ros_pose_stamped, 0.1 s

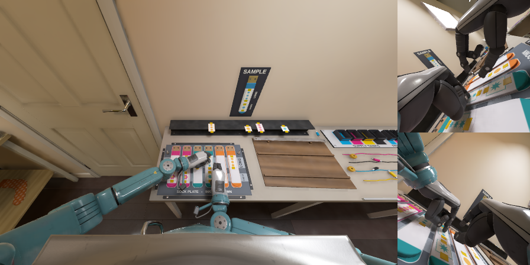R 375 -71 55, 76 0 -65, 64 -12 76, 9, tips 15 29 124, 15 64 126, 6 44 74. L 430 -49 20, 29 -51 -81, -41 70 -59, 0, tips 21 -44 80, 17 -49 125, 6 -43 75. Base. Head 0 50. Camera 111 0 628, 64 0 -77, 0 -100 0
right_pose: {position: {x: 0.3749, y: -0.0706, z: 0.0546}, orientation: {x: 0.678, y: 0.602, z: 0.316, w: 0.278}}
right_gripper: {position: 0.0094}
right_thumb: {thumb_x: 0.0153, thumb_y: 0.0292, thumb_z: 0.1241}
right_index: {index_x: 0.0151, index_y: 0.0638, index_z: 0.1256}
right_middle: {middle_x: 0.0063, middle_y: 0.0436, middle_z: 0.0740}
left_pose: {position: {x: 0.4303, y: -0.0486, z: 0.0199}, orientation: {x: -0.247, y: 0.919, z: -0.298, w: 0.078}}
left_gripper: {position: 0.0000}
left_thumb: {thumb_x: 0.0215, thumb_y: -0.0444, thumb_z: 0.0801}
left_index: {index_x: 0.0170, index_y: -0.0490, index_z: 0.1249}
left_middle: {middle_x: 0.0059, middle_y: -0.0434, middle_z: 0.0747}
base: {forward: 0.0000, left: 0.0000, turn_left: 0.000}
head: {pan: 0.001, tilt: 0.872}

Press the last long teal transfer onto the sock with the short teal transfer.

right_pose: {position: {x: 0.3749, y: -0.0726, z: 0.0566}, orientation: {x: 0.678, y: 0.602, z: 0.316, w: 0.278}}
right_thumb: {thumb_x: 0.0146, thumb_y: 0.0294, thumb_z: 0.1241}
right_index: {index_x: 0.0148, index_y: 0.0642, index_z: 0.1257}
right_middle: {middle_x: 0.0063, middle_y: 0.0435, middle_z: 0.0739}
left_pose: {position: {x: 0.4193, y: -0.0496, z: 0.0259}, orientation: {x: -0.246, y: 0.919, z: -0.298, w: 0.078}}
left_thumb: {thumb_x: 0.0214, thumb_y: -0.0445, thumb_z: 0.0802}
left_index: {index_x: 0.0170, index_y: -0.0479, index_z: 0.1248}
left_middle: {middle_x: 0.0059, middle_y: -0.0435, middle_z: 0.0747}
base: {forward: 0.0000, left: -0.0002, turn_left: 0.000}
head: {pan: 0.000, tilt: 0.871}
